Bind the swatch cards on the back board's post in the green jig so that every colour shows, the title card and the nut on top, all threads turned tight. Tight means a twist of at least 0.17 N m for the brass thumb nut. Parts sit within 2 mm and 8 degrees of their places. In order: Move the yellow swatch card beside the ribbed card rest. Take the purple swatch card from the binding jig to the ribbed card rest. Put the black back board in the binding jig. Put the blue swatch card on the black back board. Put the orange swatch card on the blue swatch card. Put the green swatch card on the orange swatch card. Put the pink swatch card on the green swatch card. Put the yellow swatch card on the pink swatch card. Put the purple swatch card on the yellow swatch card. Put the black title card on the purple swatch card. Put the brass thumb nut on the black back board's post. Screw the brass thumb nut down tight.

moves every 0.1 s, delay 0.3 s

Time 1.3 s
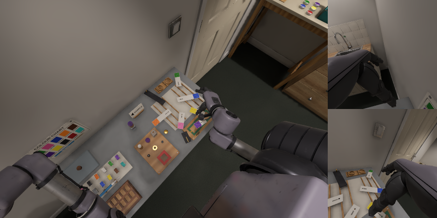C570 R543670324472593525510477597096t515488623i526605624m505606625r484606622l460602603e615632234 L368640226462591518561510579096t515512623i526395624m505394625r484394622l460398603e457646200

hold
Rm500498500
Rm500481499r501490501l500498501
Rm500456485r504458494l505476507
Rm500446462r505437467l511447495
Ri500499500m500461457r503451447l512441467
Rm500484470r501480455l507464454
Rm500496488r500498478l501491467
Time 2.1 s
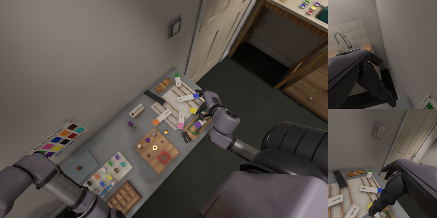C570 R543670324472593524510477597085t515488623i526605624m505571616r487575620l464585609e615632234 L368640226462591518561510579096t515512623i526395624m505394625r484394622l460398603e457646200

Ri500501500m500499494r500500493l499502486
Rm500500496l500501494
Rm500500497 B498498503
B493493511
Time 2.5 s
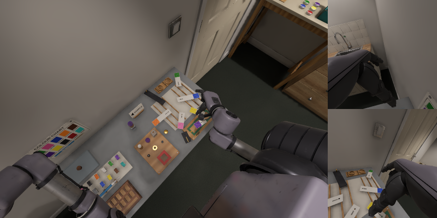C570 R543670324472593524510477597071t515488623i526604624m505544578r489540568l473537564e615632234 L368640226462591518561510579096t515512623i526395624m505394625r484394622l460398603e457646200

B486486523
B478477536
B472470547
B466463556
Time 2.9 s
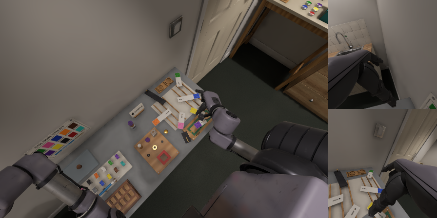C568 R543669326472593525511477597072t515488623i526605625m505544575r489540566l473538560e614630234 L367638230462591518562510578096t515512623i526395624m505394625r484394622l460398603e455645204

B461458564
B457453572
B455449578
B453446582
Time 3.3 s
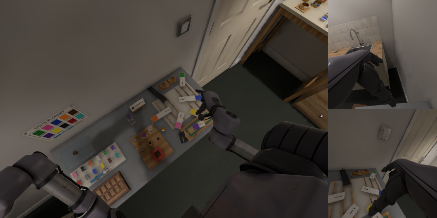C568 R545666330471593524507477597072t515488623i526605625m505544575r489540566l473538560e617627240 L373635227462591517558510581096t515512623i526395624m505394625r484394622l460398603e459642205

B452445583
B453446581
B453446582
B456450577
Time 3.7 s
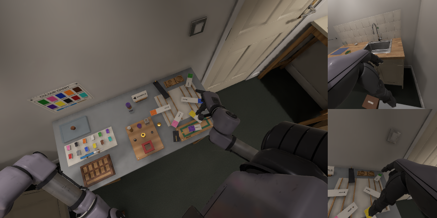C569 R545673327472593524508477597072t515488623i526605625m505544575r489540566l473538560e615634235 L372642227462591518560509580096t515512623i526395624m505394625r484394622l460398603e457649204

B458454571
B462458565
B468465554
B474472545
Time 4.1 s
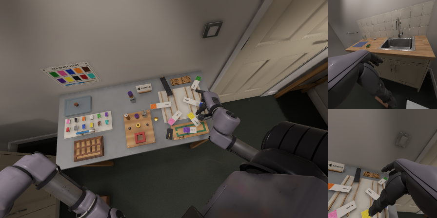C569 R544668325472593525510477597072t515488623i526605625m505544575r489540566l473538560e616629235 L369638228462591518561509579096t515512623i526395624m505394625r484394622l460398603e457644201

B479478535
B486486523
B493493511
hold
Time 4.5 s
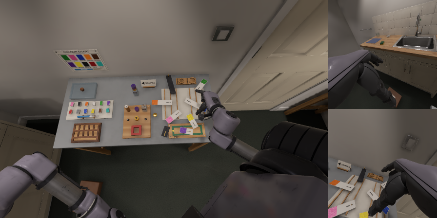C569 R547669325472593524509477597072t515488623i526605625m505544575r489540566l473538560e619630234 L374638226462591518560510579096t515512623i526395624m505394625r484394622l460398603e460645202

hold
hold
hold
hold
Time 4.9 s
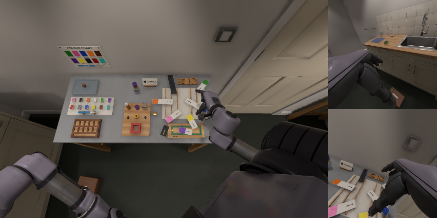C569 R542670326472593524509477597072t515488623i526605625m505544575r489540566l473538560e615631235 L368639228462591518561510579096t515512623i526395624m505394625r484394622l460398603e457646202

R499502500498488494500t500503501i500497501
R499503500495476488500t500506501i499494501
R499503501495469485500t500509501i499491501
R498503500496469485500t500510500i499491500
R497504499498469485500t500510499i499491499
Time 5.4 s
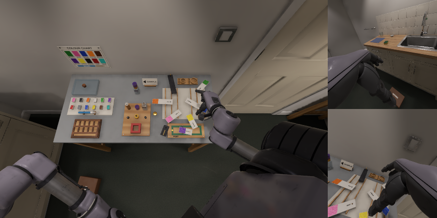C569 R542670325473594522504478598071t515488623i526604625m505544575r489540566l473538560e617630238 L368639227462591518561510579096t515512623i526395624m505394625r484394622l460398603e457646202

R498504499500469484500t500510495i499490494
R498505498502469484500t500510490i499490490
R497505497503469485500t500510487i499490487
R497505497505469486500t500508492i500496497
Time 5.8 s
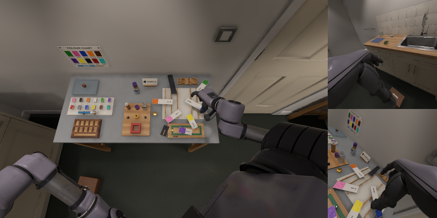C569 R542672325488599508458487590052t515501624i525592626m505544575r489540566l473538560e631616262 L368639228462591518561510579096t515512623i526395624m505394625r484394622l460398603e456646202

R498504497507469486500t500509499i499492498m500500498r500501498l500500498
R498505495509469487500t500500498i500499496m500500499r500501500l500500499
R499506496510469487500t500499500i500501500
R500506496511469489500t501507497i500495499m500500499r500500499l500500499
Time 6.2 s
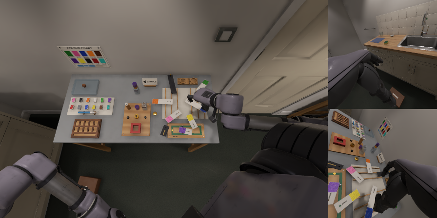C569 R542674324506599511422497563032t515514612i524579614m505544575r489540566l473538560e633609274 L368639228462591518561510579096t515512623i526395624m505394625r484394622l460398603e456646202

R500506496512469490500t500500497i500500497m500500501r500499500l500500501
R501506496513469491500t500502499i500498498m500499500l500500501
R500506495514469493500t499496499i500503498m500500501
R502506495515469495500
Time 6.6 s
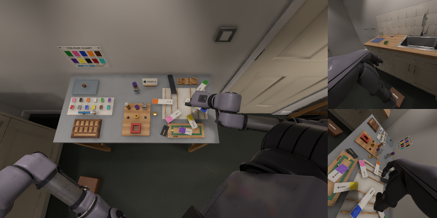C569 R542676323514595530403507524027t516518611i523576613m505544573r489541565l473538558e632612272 L368639228462591518561510579096t515512623i526395624m505394625r484394622l460398603e457646202

R503506496515470496500t500498499
R503506497515471498500
R502505497513473499500
R502504498509482500500
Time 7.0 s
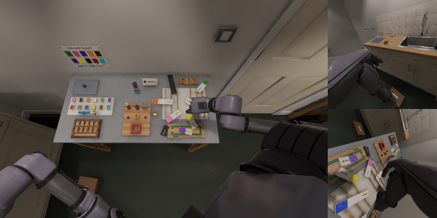C569 R542678322505585552403517483027t515517609i524576610m505543574r489540566l473538559e633611270 L368639228462591518561510579096t515512623i526395624m505394625r484394622l460398603e457646202

R500502499505491500500
hold
R500500501500499500500
hold
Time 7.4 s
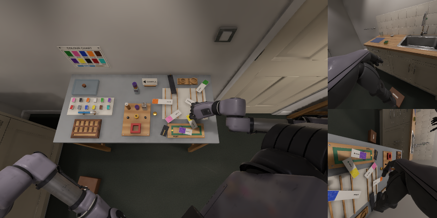C569 R542680322486574565415524454028t515517608i524576610m505544574r489540566l473538559e636604273 L368639228462591518561510579096t515512623i526395624m505394625r484394622l460398603e456646202

hold
hold
R500505499495502498500
R499511499489505496500
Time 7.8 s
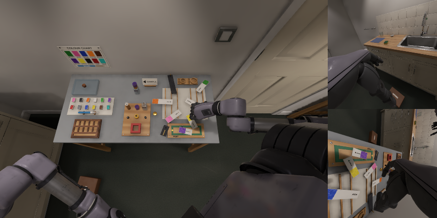C569 R542680322484573566416525451028t515517608i524576610m505544574r489540566l473538559e636603274 L368639228462591518561510579096t515512623i526395624m505394625r484394622l460398603e456646202

R498519498481508493500
R499525497475511491500
R499527496471512490500
R498528496470513491500
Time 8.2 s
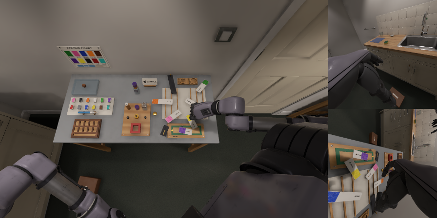C569 R542682321488578561415524452028t515517608i524576610m505544574r489540566l473538559e635606274 L368639228462591518561510579096t515512623i526395624m505394625r484394622l460398603e456646202

R498528496470513492500
R499530497469513492500
R500530498470512493500
R500529498471512495500
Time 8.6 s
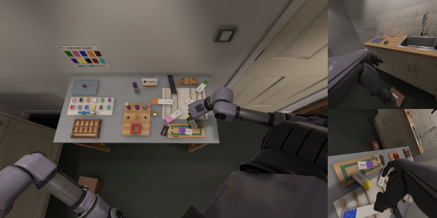C569 R543694319507596528411518459028t516517608i524576610m505544574r489540566l473538559e625620276 L368639228462591518561510579096t515512623i526395624m505394625r484394622l460398603e457646202

R500522497477509496500
R500515498484506497500
R500508499492503499500
R500504500496502499500
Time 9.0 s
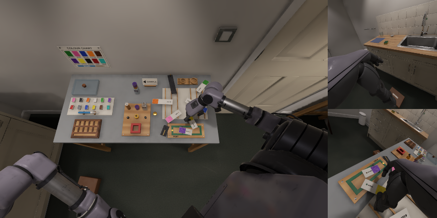C569 R543706316517597484406512469028t516517608i524576610m505544574r489540566l473538559e611633280 L368639228462591518561510579096t515512623i526395624m505394625r484394622l460398603e457646202

R501502500
hold
hold
hold
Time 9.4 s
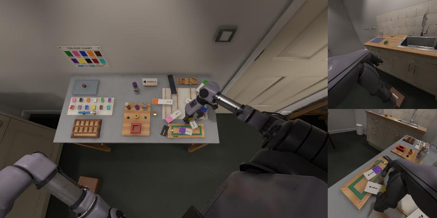C569 R543710314518593468404509473028t516517608i524576610m505544574r489540566l473538559e605636281 L368639228462591518561510579096t515512623i526395624m505394625r484394622l460398603e457646202

R499507500
R499514500500501501500
R499521500
R500523500
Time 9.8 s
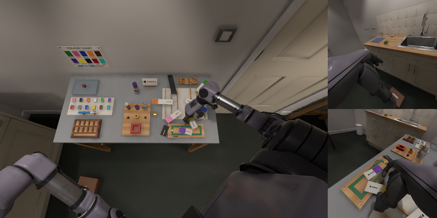C569 R543711315519593467404510473028t516517608i524576610m505544574r489540566l473538559e604636281 L368639228462591518561510579096t515512623i526395624m505394625r484394622l460398603e457646202

R499518500501500500500
R500511500
R501505500
hold
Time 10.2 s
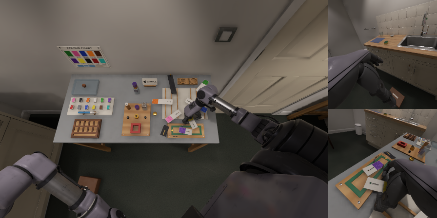C569 R542719314517593467404509474028t516517608i524576610m505544574r489540566l473538559e599640280 L368639228462591518561510579096t515512623i526395624m505394625r484394622l460398603e457646202

hold
R500500500
Rt500503500i500498500
Rt500507500i500495500
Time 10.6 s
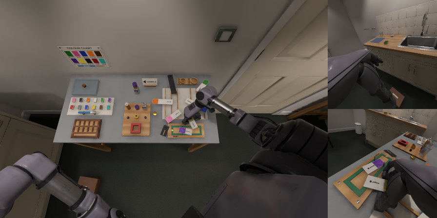C569 R543721314517593468404509474028t516517608i524576610m505544574r489540566l473538559e598641279 L368639228462591518561510579096t515512623i526395624m505394625r484394622l460398603e457646202

hold
Ri500495500
Ri500495500
Rt500501500i500495500
Rt500499499i500499499
Rt500502499i500498499m500500498r500501499l500500498
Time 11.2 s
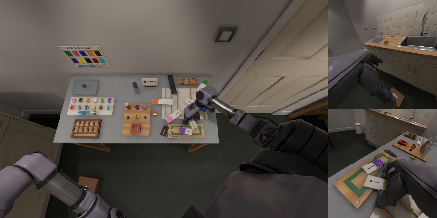C569 R543721314517593468404509474019t516523608i523571610m505544574r489540566l473538559e598641279 L368639228462591518561510579096t515512623i526395624m505394625r484394622l460398603e457646202

Rm500500497r500500498
Rt501504499i500496499m500500497r500500497l500500497
Rm500500497r500500497
Rr500501498l500501498
Rt500504500i500496499
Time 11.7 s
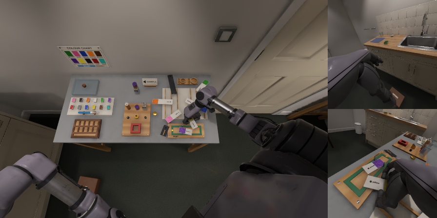C569 R543721314517593468404509474018t515523608i523569609m505544573r489540565l473538558e598641279 L368639228462591518561510579096t515512623i526395624m505394625r484394622l460398603e457646202

R500500500i500495499m500500499
R500495500t500504499m500500499r500500499
R501489500500501500500
R502481502500507500500t501506498i500494498m500500499r500500498l500500499
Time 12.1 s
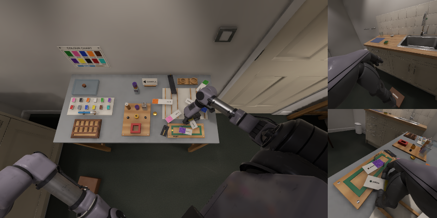C569 R543721314517593468404509474018t516523608i523568609m505544569r489541562l473538555e598641279 L368639228462591518561510579096t515512623i526395624m505394625r484394622l460398603e457646202

R503476503500515500500t501507498m500500498r500501498l500500498
R504477504499524501500i500493497m500500497r500501498
R504483504499532501500t501508498i500492497m500500497r500501498l500501498
R505491505499536501500t501509497i500491496m500500497r500501498l500501498
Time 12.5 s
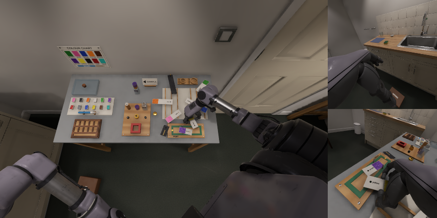C569 R543717315516593467403509478017t515523608i523568610m505544568r489541560l473539555e602639279 L368639228462591518561510579096t515512623i526395624m505394625r484394622l460398603e457646202

R505497504500537501500t501510497i499490496m500501498r500501498
R505500504501536501500l500501499
R505501504501536501500t501511496i499489495m500501499
R505501504501537501500r500500499
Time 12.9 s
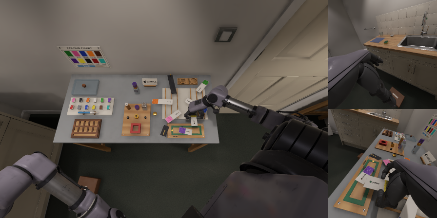C569 R544709316501593463402509518017t515523609i523568610m505544565r488542558l472539552e617627280 L368639228462591518561510579096t515512623i526395624m505394625r484394622l460398603e456646202

R505501503501537502500
R504501503501538502500
R504501503501537501500
R504502503501537500500
